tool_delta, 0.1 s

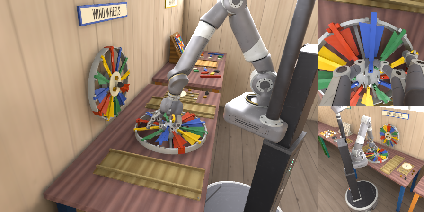R 58 631 983, -13 99 2, -95 -13 28, 7, tips 0 -16 175, 30 95 176, 0 15 177, -30 95 176. Base. Camera 1520, 1 46 89, 100 -2 0

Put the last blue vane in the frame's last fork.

R499499504500500499493t500516492i500499501m500476489r500500500 B500500500
